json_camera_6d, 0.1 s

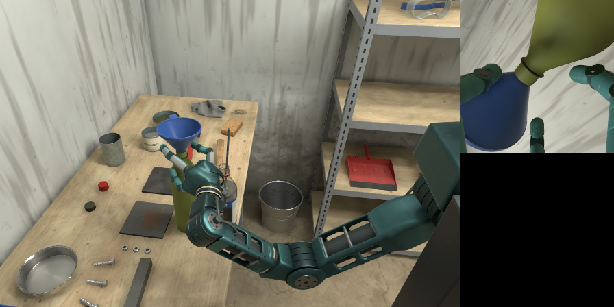R -138 7 858, -61 -49 62, -78 50 -38, 86, tips 0 -54 153, 43 25 152, -43 25 152. Camera 820, 0 -80 -60
{"arm": {"position": [-0.138, 0.007, 0.858], "rotation": [0.126, 0.717, 0.686, -0.782, 0.497, -0.376], "gripper": 0.086, "thumb": [0.000, -0.054, 0.153], "index": [0.043, 0.025, 0.152], "middle": [-0.043, 0.025, 0.152]}}

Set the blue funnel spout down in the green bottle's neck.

{"arm": {"position": [-0.129, 0.015, 0.849], "rotation": [0.121, 0.715, 0.688, -0.783, 0.495, -0.377], "gripper": 0.085, "thumb": [0.000, -0.051, 0.153], "index": [0.044, 0.026, 0.152], "middle": [-0.044, 0.026, 0.152]}}
